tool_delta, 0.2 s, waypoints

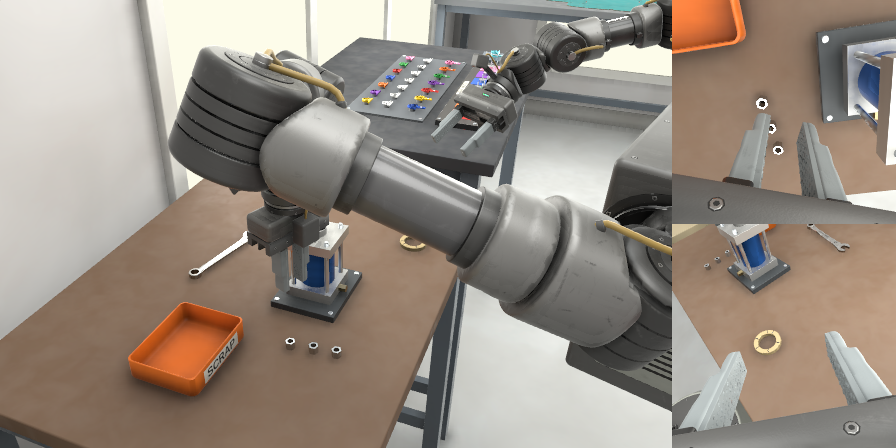R 217 502 1106, -69 50 -52, -60 0 80, 66. L -66 550 745, 0 100 0, 69 0 72, 24. Base. Camera 658, 0 53 85, 100 0 0

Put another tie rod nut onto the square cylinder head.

R500500500500500500500 L485480549500500454500 B500500500
